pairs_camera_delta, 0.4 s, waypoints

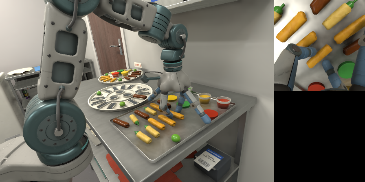R 137 75 568, 12 91 39, 77 -33 55, 25, tips 0 -22 158, 124 0 139, 0 22 158, -124 0 139. Base. Camera 320, -14 -92 -37

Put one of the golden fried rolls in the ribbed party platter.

position x=-1 y=+1 z=-1 rotation rx=-0.1 ry=+0.1 rz=-0.1 grip=-7 thumb thumb_x=+0 thumb_y=+6 thumb_z=-1 index index_x=-1 index_y=+0 index_z=+1 middle middle_x=+0 middle_y=-6 middle_z=-1 ring ring_x=+0 ring_y=+0 ring_z=+0 | base forward=+0 left=+0 turn_left=+0.0
